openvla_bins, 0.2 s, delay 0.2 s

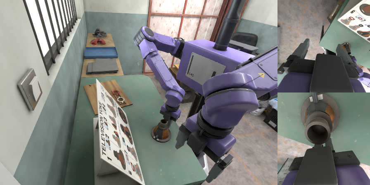R 158 179 817, -7 81 58, -78 -41 48, 14. L 149 176 388, -7 81 58, -54 -52 66, 94. Base. Camera 638, 7 -81 -58

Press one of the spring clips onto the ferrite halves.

128 128 128 127 129 127 1 128 128 128 128 128 128 255 128 128 128
